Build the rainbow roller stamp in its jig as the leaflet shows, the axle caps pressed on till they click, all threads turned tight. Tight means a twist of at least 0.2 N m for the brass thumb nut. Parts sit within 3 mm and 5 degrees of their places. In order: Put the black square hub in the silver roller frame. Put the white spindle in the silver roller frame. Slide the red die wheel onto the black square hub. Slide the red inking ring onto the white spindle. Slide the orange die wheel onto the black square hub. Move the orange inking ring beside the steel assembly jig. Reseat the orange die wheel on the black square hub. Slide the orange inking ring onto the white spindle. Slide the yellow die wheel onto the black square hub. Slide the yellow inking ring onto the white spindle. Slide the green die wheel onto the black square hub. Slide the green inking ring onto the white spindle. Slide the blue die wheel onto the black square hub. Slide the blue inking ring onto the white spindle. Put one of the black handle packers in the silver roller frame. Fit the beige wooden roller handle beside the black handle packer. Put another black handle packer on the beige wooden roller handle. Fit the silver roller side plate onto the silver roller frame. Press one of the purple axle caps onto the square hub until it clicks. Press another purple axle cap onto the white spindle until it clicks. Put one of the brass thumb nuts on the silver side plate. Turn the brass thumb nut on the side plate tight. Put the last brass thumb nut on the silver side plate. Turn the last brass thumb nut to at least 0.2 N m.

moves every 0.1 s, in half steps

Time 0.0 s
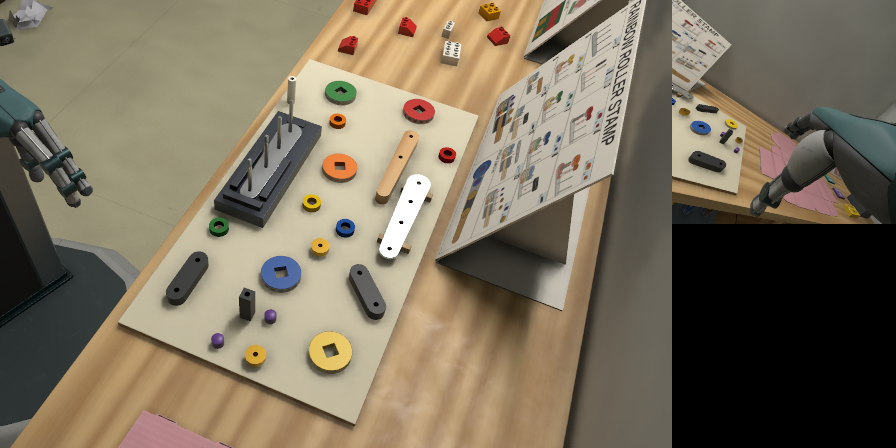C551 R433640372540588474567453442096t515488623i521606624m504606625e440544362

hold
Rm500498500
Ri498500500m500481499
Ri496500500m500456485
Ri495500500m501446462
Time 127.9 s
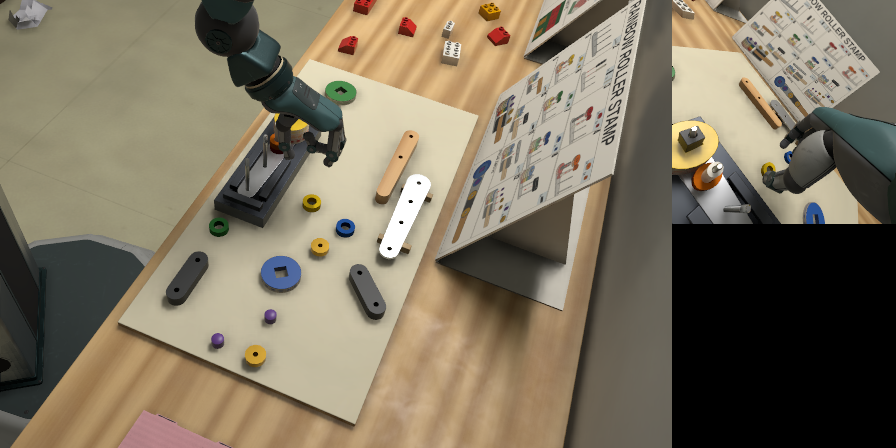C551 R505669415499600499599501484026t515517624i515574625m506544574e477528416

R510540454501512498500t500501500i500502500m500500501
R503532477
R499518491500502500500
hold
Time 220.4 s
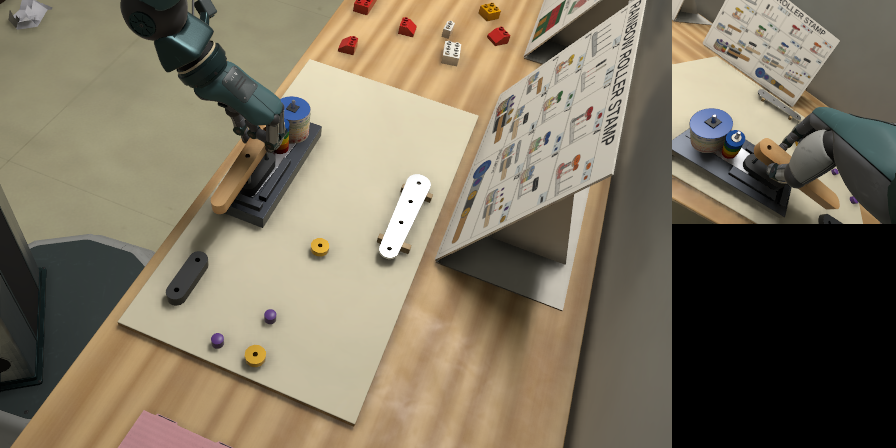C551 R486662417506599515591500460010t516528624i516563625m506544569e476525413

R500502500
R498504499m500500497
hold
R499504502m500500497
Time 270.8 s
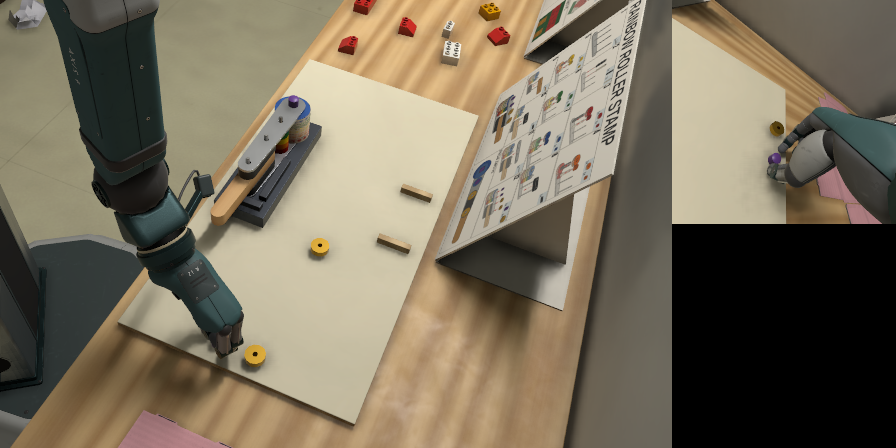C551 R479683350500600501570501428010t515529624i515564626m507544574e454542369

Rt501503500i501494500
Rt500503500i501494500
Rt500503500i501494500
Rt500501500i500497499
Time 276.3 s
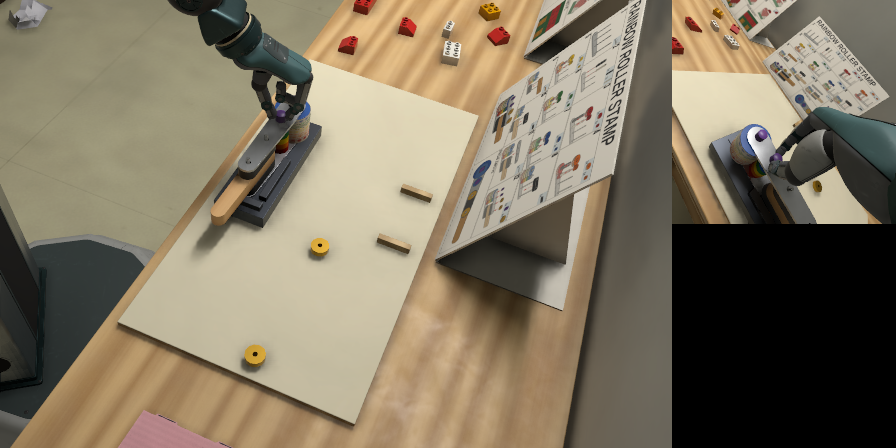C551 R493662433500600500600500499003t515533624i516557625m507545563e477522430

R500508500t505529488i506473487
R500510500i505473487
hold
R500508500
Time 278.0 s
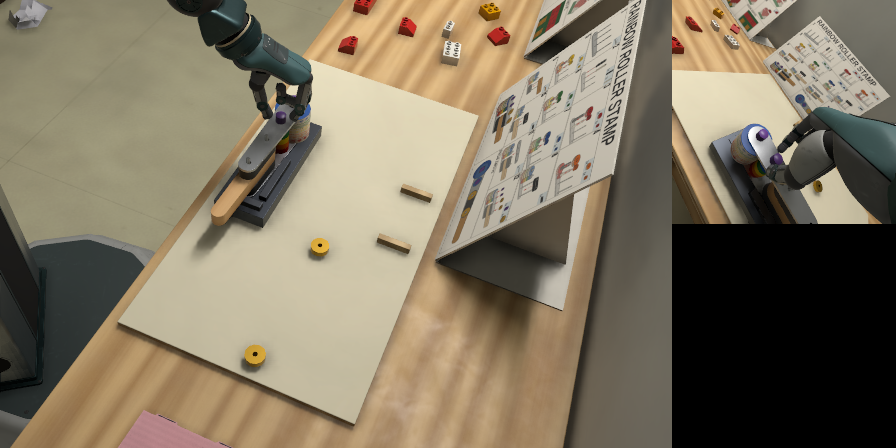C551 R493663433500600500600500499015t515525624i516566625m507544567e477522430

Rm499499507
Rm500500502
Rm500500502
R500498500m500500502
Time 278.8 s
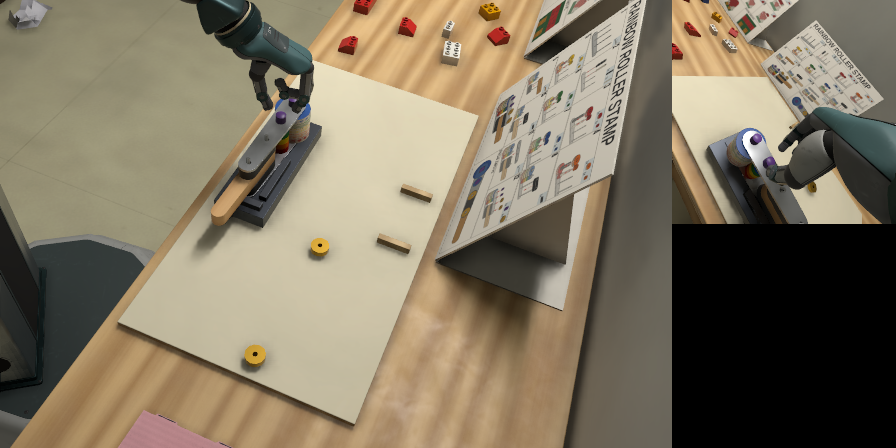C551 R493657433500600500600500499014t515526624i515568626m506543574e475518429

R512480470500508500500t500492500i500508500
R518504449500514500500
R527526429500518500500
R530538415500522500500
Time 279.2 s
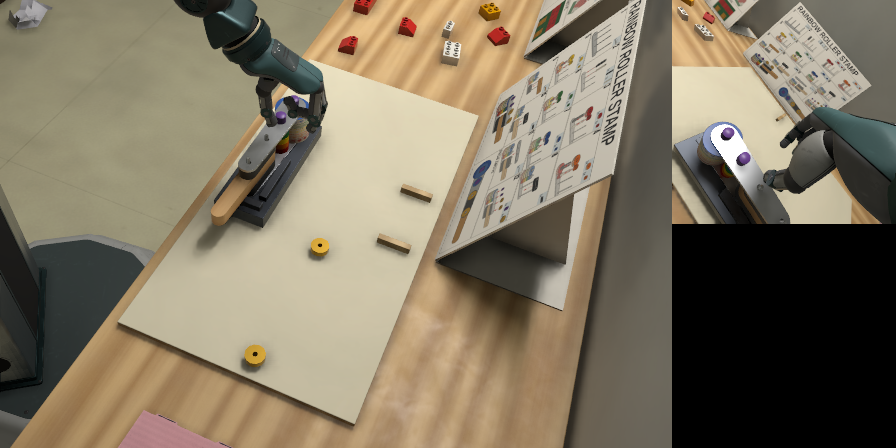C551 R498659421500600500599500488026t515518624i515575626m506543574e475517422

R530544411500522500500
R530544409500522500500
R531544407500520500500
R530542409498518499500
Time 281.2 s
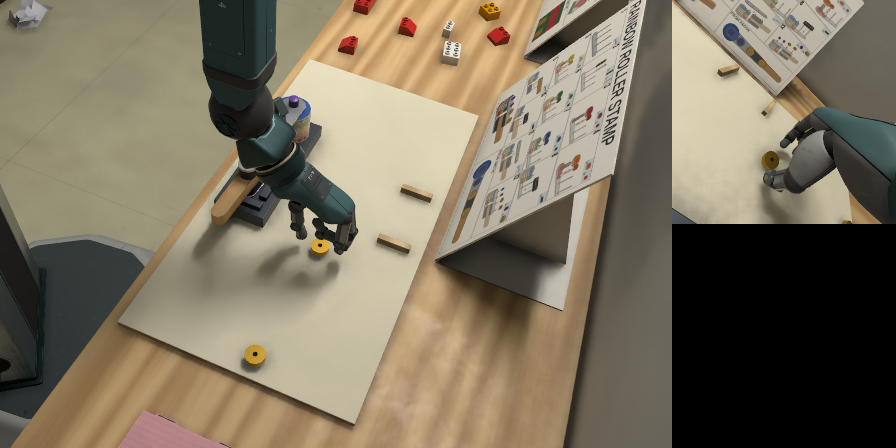C551 R510680388500600500593500463025t515519624i515574626m506543574e474540399

R500522504500500500500t500505500i500495500
R501510503t500506500i500495500
Ri500495500
R500500500t500505500i500494500
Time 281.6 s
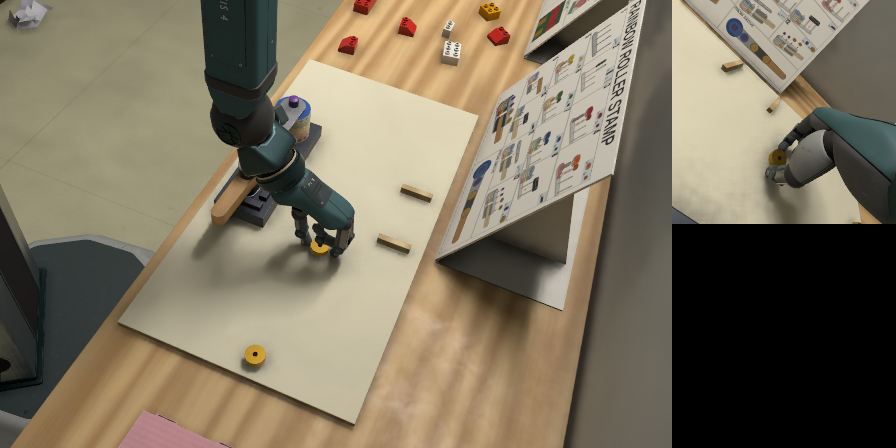C551 R510683389500600500593501463014t515526625i516568626m506543574e474543399

Rt500505500i500494500
Rt500501499i500498499
Rt500505498i500495498
Rt500509497i501491497m500500497
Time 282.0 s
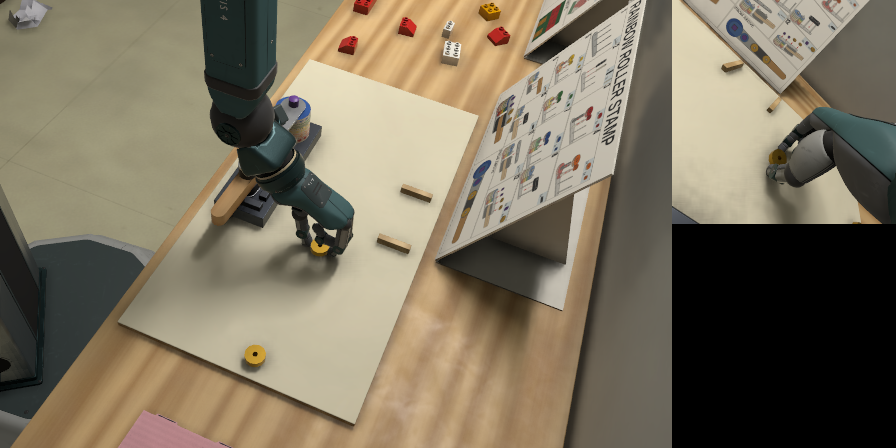C551 R510683389500600500593500463012t515527624i515565625m506543574e474543399

Rt500512497i501490497
Rt501511498m500500497
Rm500500497
Rm500500497
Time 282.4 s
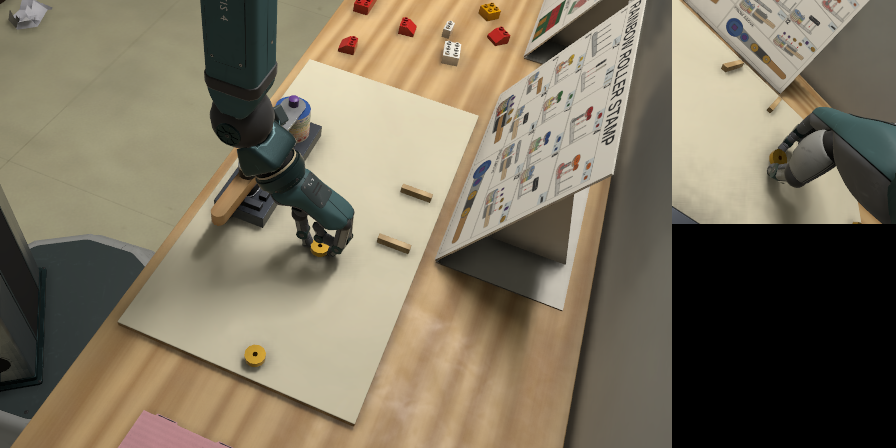C551 R510684389500600500593500463011t515528624i515565625m506543570e474543399

Rm500500497
Rt501511497i501490497m500500497
R500490500t502516495i503484495m500500497
R500478500t502518495i503483495m500500497
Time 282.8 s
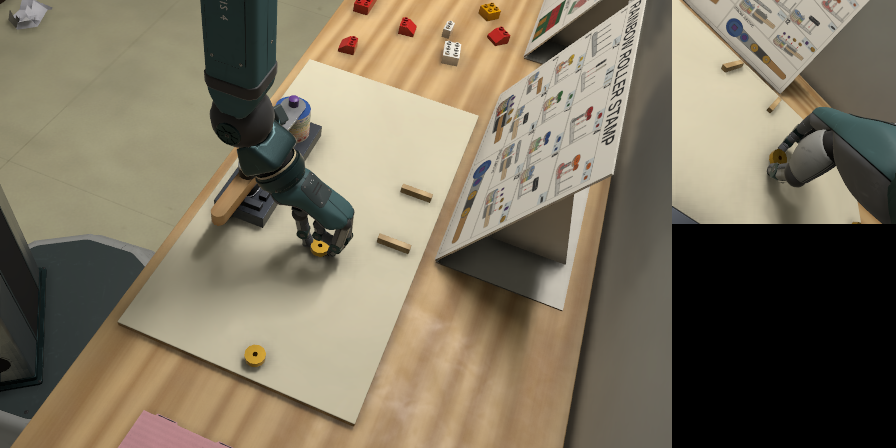C551 R510683389500600500593500463010t515529624i515565625m507543566e474542399

R496460505500498500500i503482494
R493446512m500501498
R480444533500494500500
R464448557500490500500
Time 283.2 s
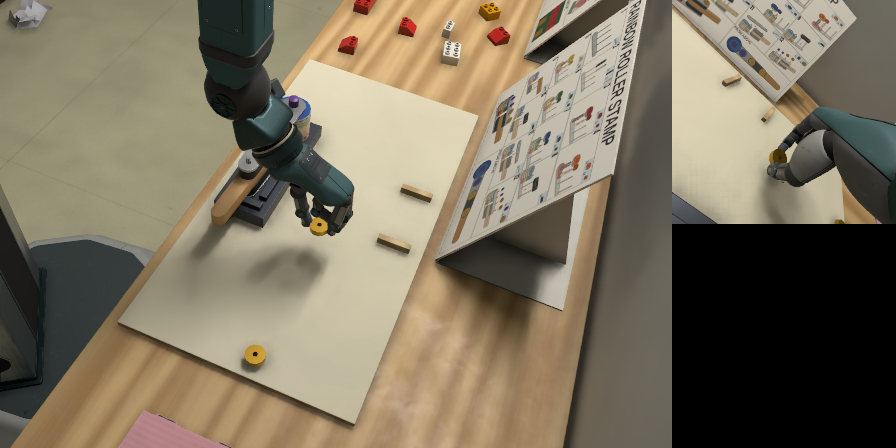C551 R508673392500600500594500465010t515529624i515564625m507544564e474532401

R455452575500486500500
R449452583500484500500
R448454587500482500500
R448454587502480501500
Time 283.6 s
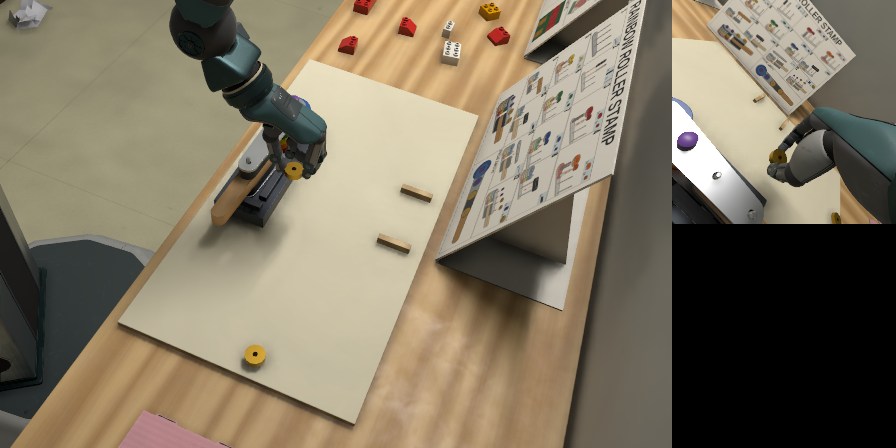C551 R498662409500600500597499476010t515529624i515564625m507544563e474522411

R455462579501482503500
R463472565502484501500
R476492544502490501500
R488510523502494501500
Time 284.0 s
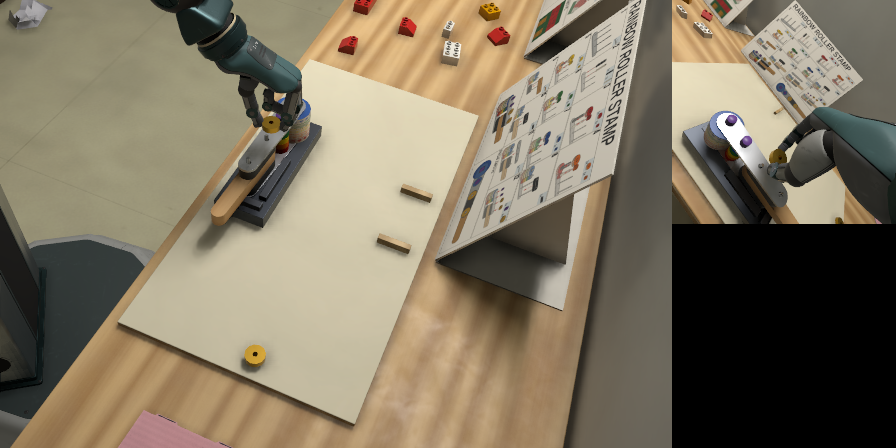C551 R490656422500600500599500487010t515529624i515564625m507544563e474516420

R496514511
hold
hold
hold
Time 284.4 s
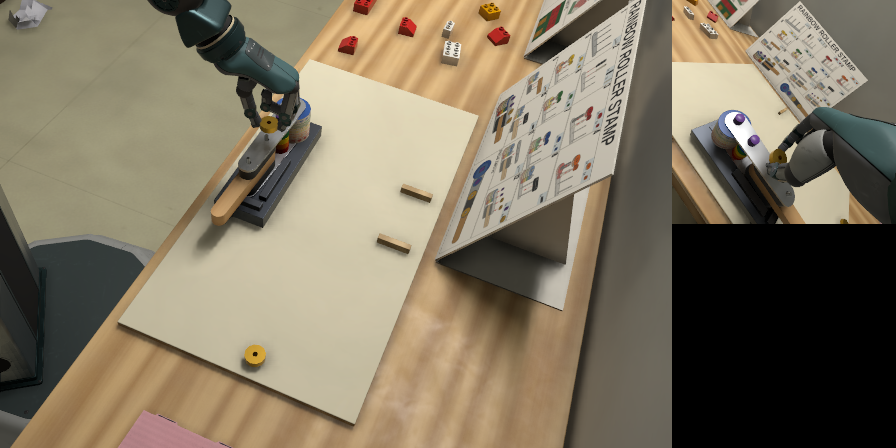C551 R489658423500600500599500488010t515529624i515564625m507544563e475518421

hold
hold
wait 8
R499504497
R496506499
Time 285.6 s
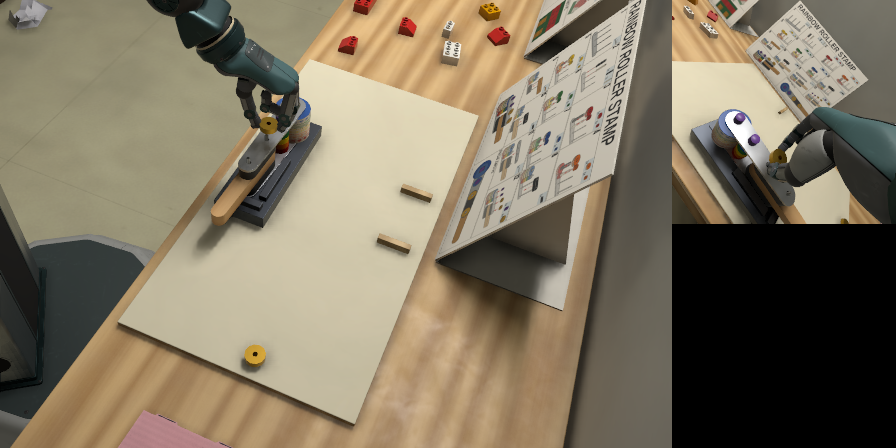C551 R489659423500600500599500488010t515529624i515564625m507544563e475519421

R496508499500500500500
R498508499
R500508500
R500508500
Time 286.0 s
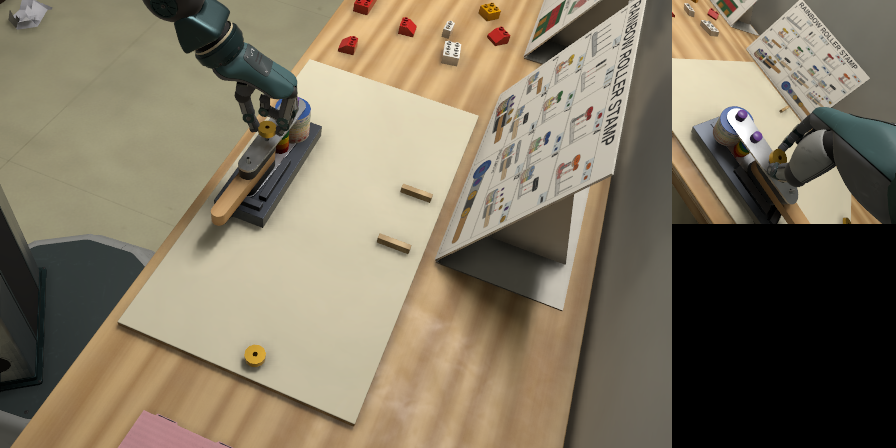C551 R489660423500600500599500488010t515529624i515564625m507544563e476521421

R498510499
R498510499
R500508500
R500506500
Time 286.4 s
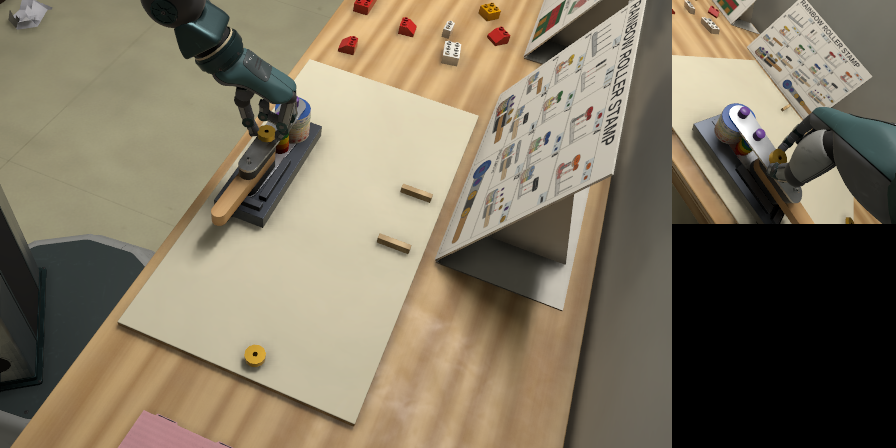C551 R488662423500600500599500488010t515529624i515564625m507544563e476523421

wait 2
Rt501508498i501492498m500500501
Rt500498500i500502500m500500502
Rt499495500i501505500m500500503
Rt495497500i505503500
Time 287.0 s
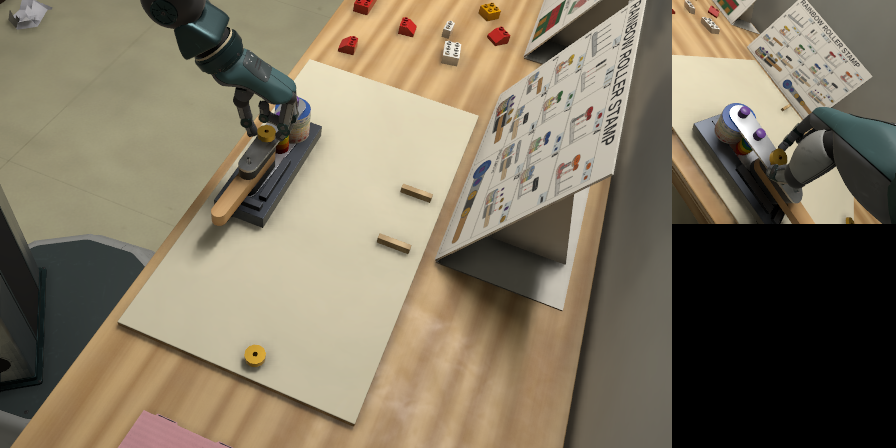C551 R488663423500600500599500488015t514526624i516568625m507544566e476523421

Rt489501500i511499500m500500502
Rt486506500i514495500m500500502
Rt488507500i511493500
Rt496508500i504492499m500500502
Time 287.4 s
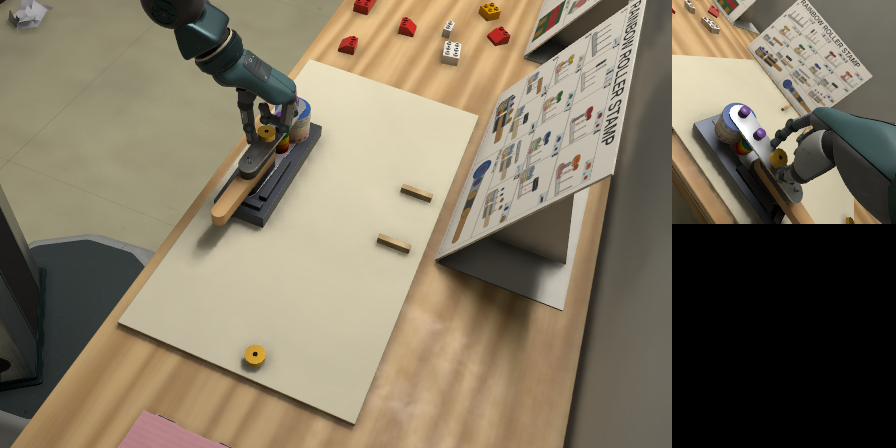C551 R488663423500600500599500488010t500529625i530564625m507544568e476523421

Rt504510499i496490498
Rt509512499i493488497
Rt511508500i495492498
Ri495493498m500500501
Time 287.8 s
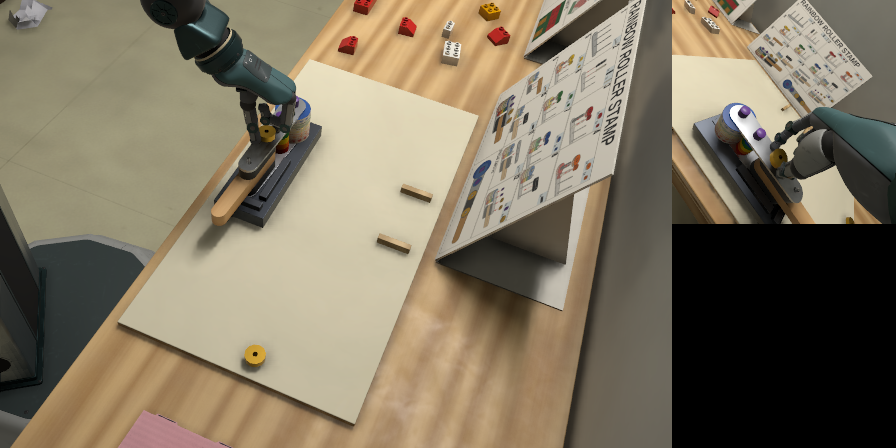C551 R488663423500600500599500488003t502534625i528558625m506544569e476523421

Rt511507499i495493497
Rt511508498i494493497
Rt512509497i494492496
Rt512509497i493492496
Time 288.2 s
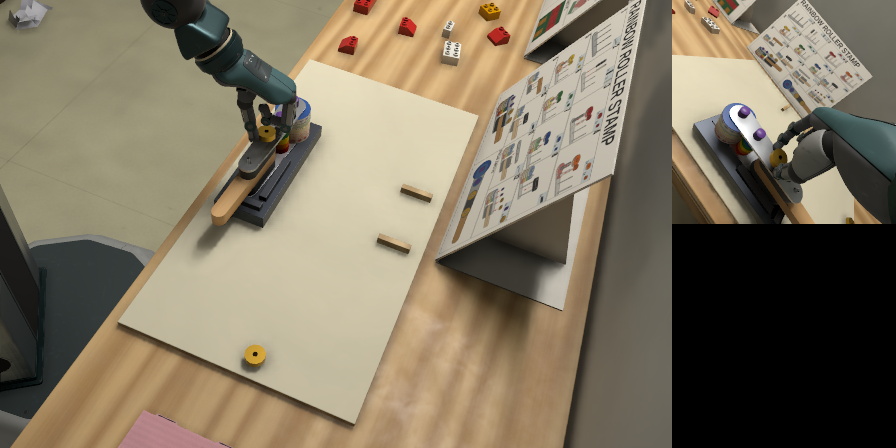C551 R488663423500600500599500488008t506530625i523562625m506544570e476523421

Rt512511496i494491496
Rt511512496i495490496
Rt509513496i498489497
Rt504501500i498501500
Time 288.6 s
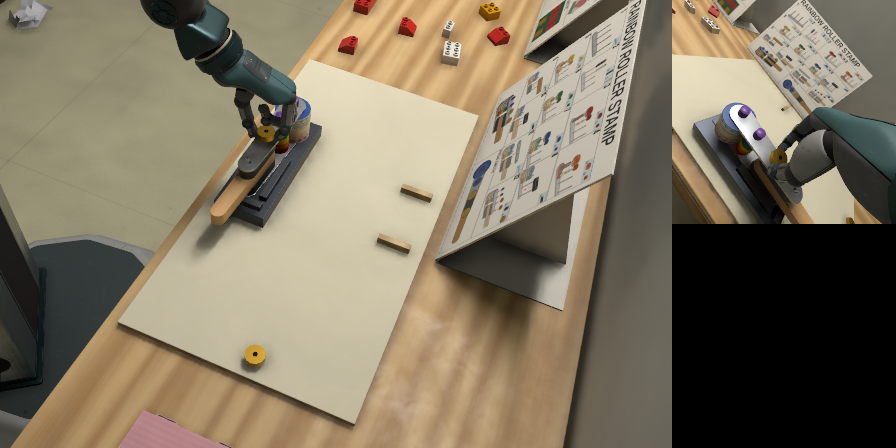C551 R488663423500600500599500488011t515528625i516564625m507544570e476523421

Rt502498500i499503500
Rt502496500i499504500
Rt498497500i501503500
Rt491500500i508501500
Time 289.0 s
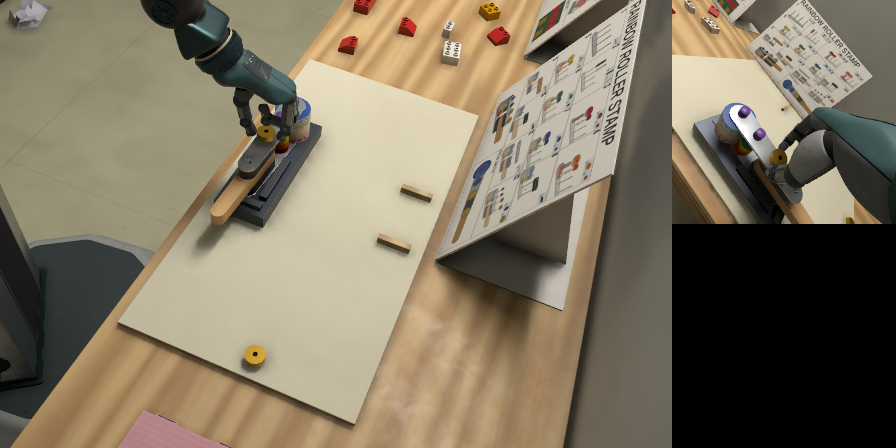C551 R488663423500600500599500488017t515524625i516568625m507544570e476523421

Rt485504500i513496500
Rt485508500i514493500
Rt492509499i508492499
Rt501510499i500491499
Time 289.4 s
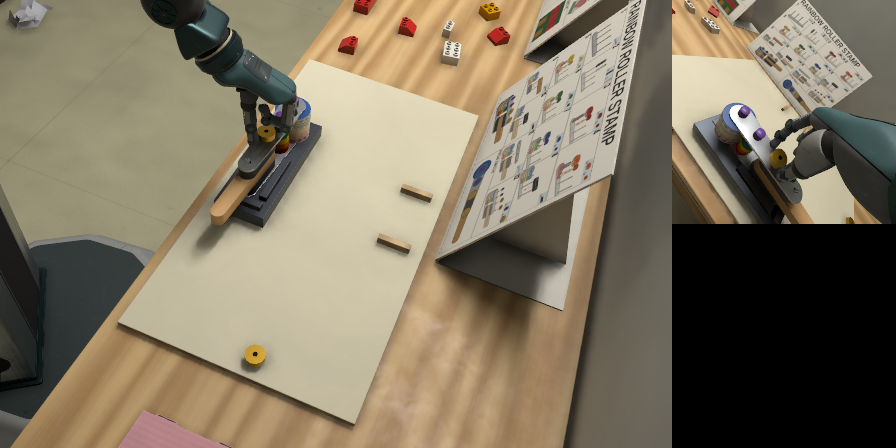C551 R488663423500600500599500488005t499532625i531561625m507544570e476523421

Rt508512498i494489497
Rt510511499i494489497
Rt511507500i495492498
Ri495493497
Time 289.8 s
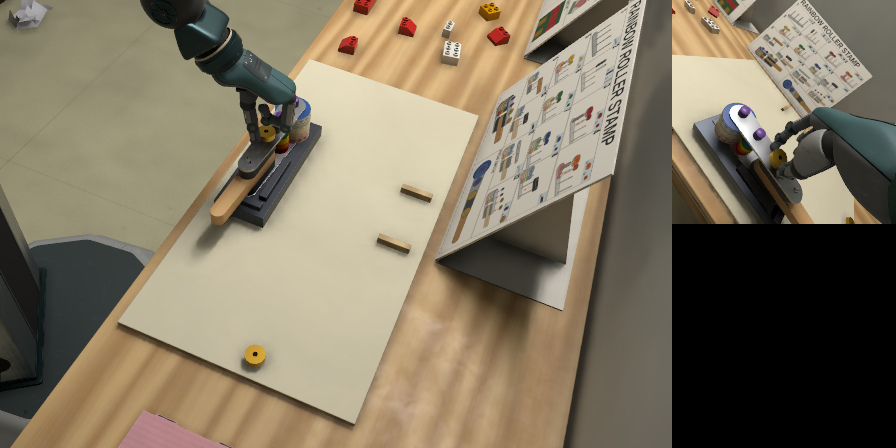C551 R488663423500600500599500488003t502534625i528558625m507544570e476523421

Rt512507499i494493497
Rt512508497i494493496
Rt513509497i494492496
Ri494491496
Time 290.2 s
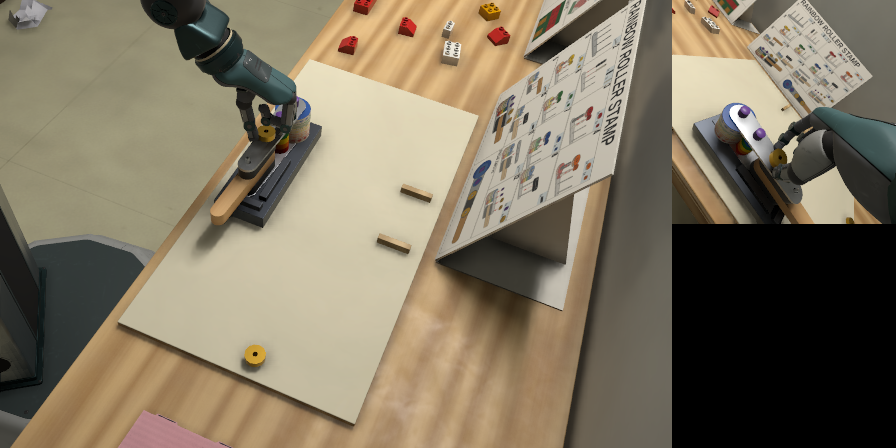C551 R488663423500600500599500488009t508529625i522562625m507544570e476523421

R500500500t512512497i495490497
Ri496490497
Rt509513496
Rt504499499i498502500
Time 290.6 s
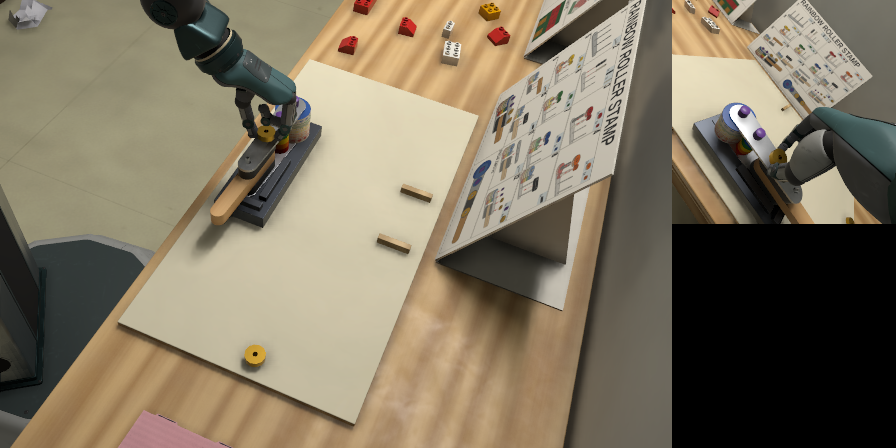C551 R488663423500600500599500488011t515528625i515564625m507544570e476523421

Rt503496499i499505500
Rt501497500
Rt494499500i505502500
Rt487502500i512498500
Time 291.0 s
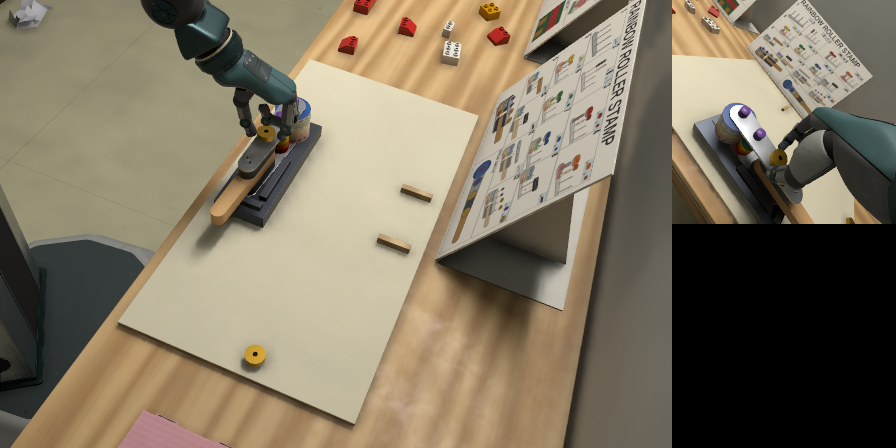C551 R488663423500600500599500488016t512525625i518568625m507544570e476523421

Rt484506500i515494500
Rt489508500i511492500
Rt497509500i503492499
Rt505511499i496489497
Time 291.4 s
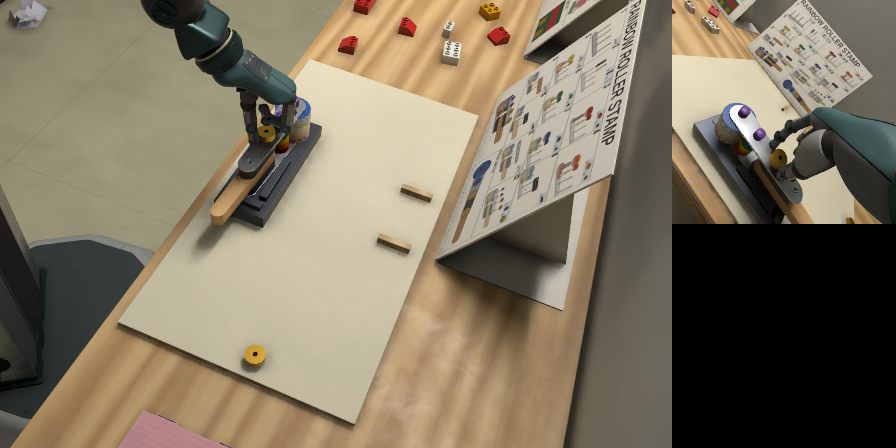C551 R488663423500600500599500488004t500533625i530559625m507544570e476523421

Rt509512498i493488496
Rt511508500i495492498
Rt511507500i495493498
Rt511507499i494493497
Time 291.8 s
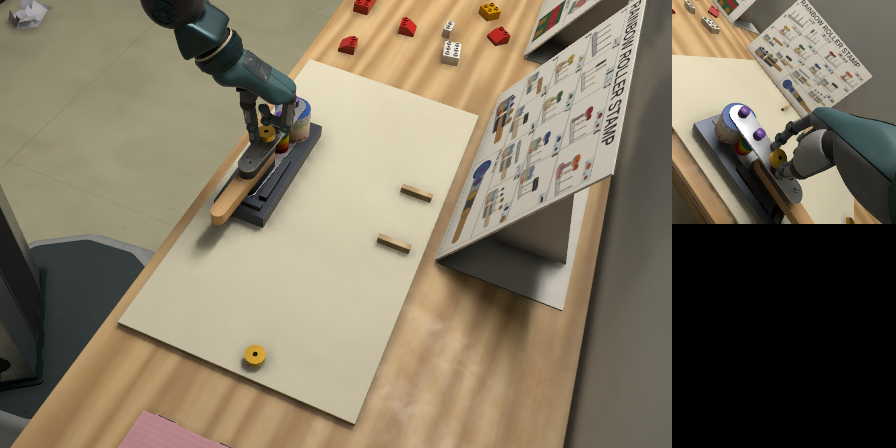C551 R488663423500600500599500488004t502533625i527559625m507544570e476523421

Rt512508498
Rt512509497i494492496
Rt512510496i494492496
Rt512511496i494491496
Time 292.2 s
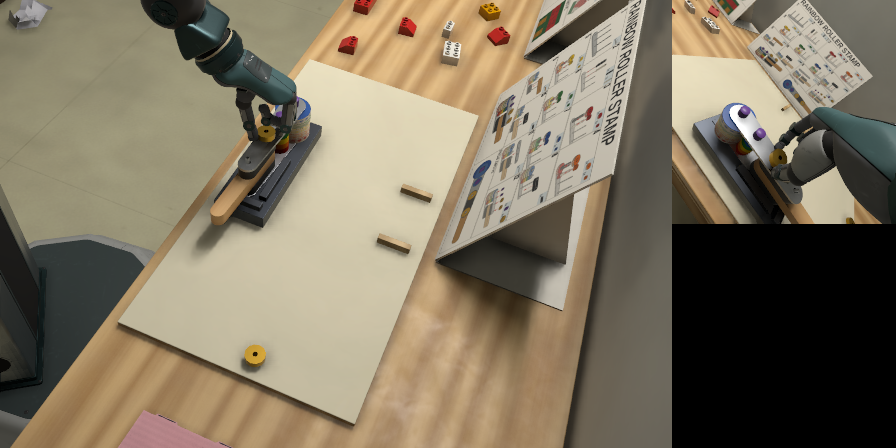C551 R488663423500600500599500488010t509529625i521563625m507544570e476523421

Rt511512497i495490497
Rt509513497
Rt504500500i498501500
Rt503497500i499504500
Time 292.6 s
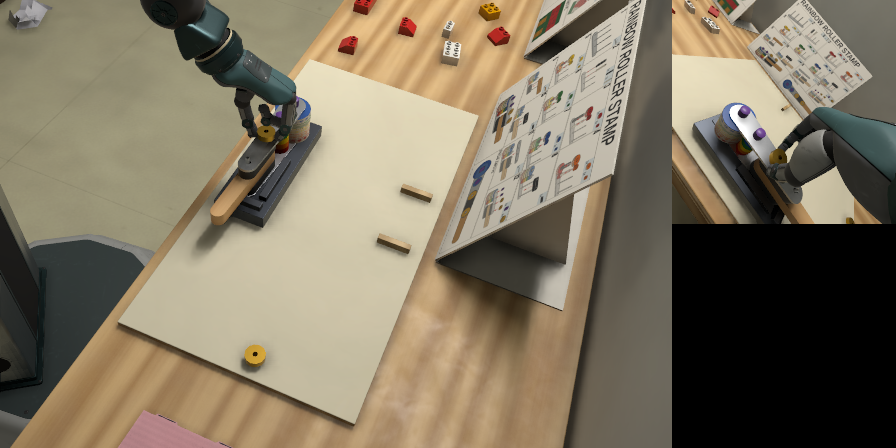C551 R488663423500600500599500488013t515527625i515565625m507544570e476523421

Rt502497500i500505500
Rt497498500i503503500
Rt489501500i509500500
Rt485505500i514495500
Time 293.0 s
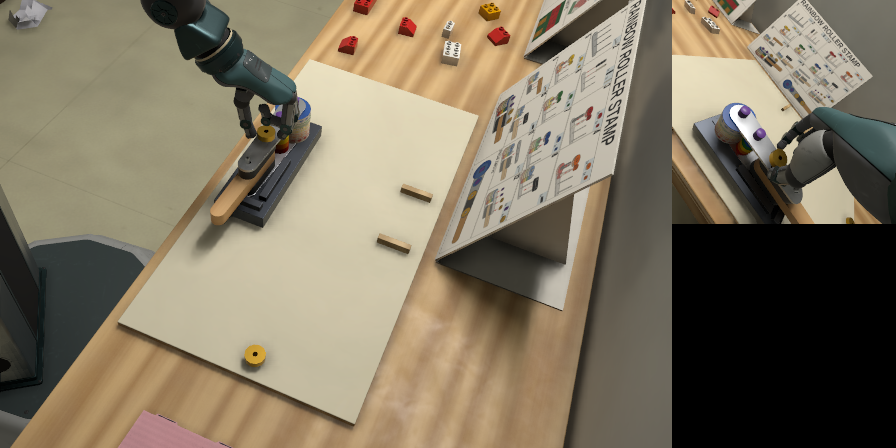C551 R488663423500600500599500488016t509525625i522568625m507544570e476523421

Rt486508499i513493499
Rt493508499i506492499
Rt502510499i498491498
Rt508512499i494488497
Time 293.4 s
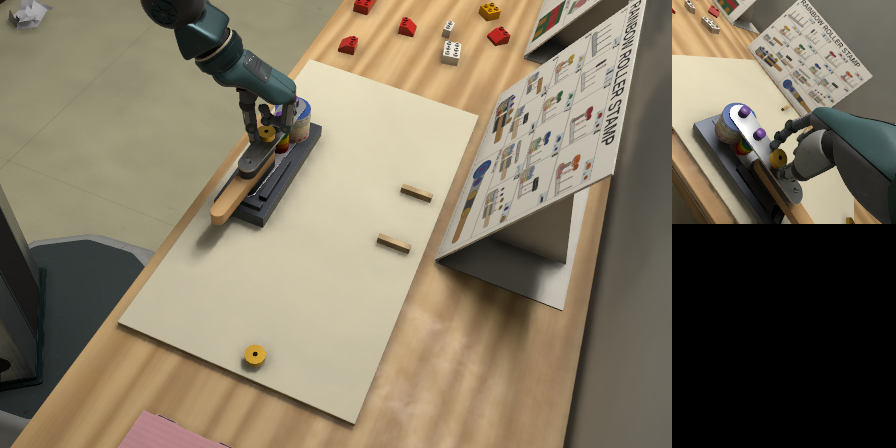C551 R488663423500600500599500488002t500534624i529558624m507544570e476523421

Rt511508500i494491498
hold
Rt511507499i495493497
Rt511508498i494493496
